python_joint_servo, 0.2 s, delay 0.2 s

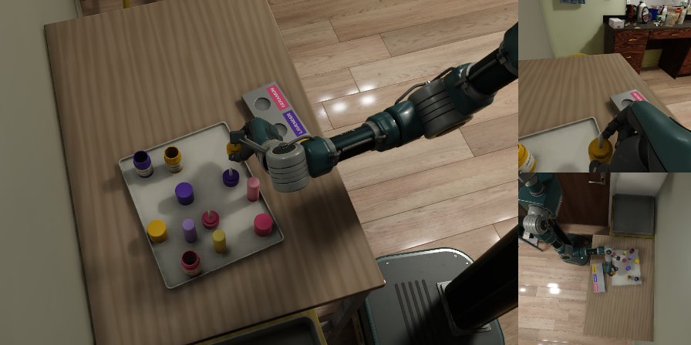R joints 14 11 -18 83 -35 -94 137, 548 -285 891, 53 -22 -82, -38 -93 0, 18, tips 15 23 124, 14 69 126, 6 44 68, -9 40 60, -21 40 54. Torso joints 860. Camera 614 297 1896, -9 -45 -89, -99 16 2
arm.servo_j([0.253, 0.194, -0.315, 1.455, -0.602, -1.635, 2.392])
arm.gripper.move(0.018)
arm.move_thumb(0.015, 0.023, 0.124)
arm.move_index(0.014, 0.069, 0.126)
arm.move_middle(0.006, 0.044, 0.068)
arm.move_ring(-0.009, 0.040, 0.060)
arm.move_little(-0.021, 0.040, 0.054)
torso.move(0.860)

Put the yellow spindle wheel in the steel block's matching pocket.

arm.servo_j([-0.048, 0.272, -0.340, 1.797, -0.617, -1.652, 2.385])
arm.gripper.move(0.004)
arm.move_thumb(0.015, 0.031, 0.123)
arm.move_index(0.015, 0.062, 0.124)
arm.move_middle(0.006, 0.044, 0.065)
arm.move_ring(-0.010, 0.041, 0.058)
arm.move_little(-0.021, 0.041, 0.052)
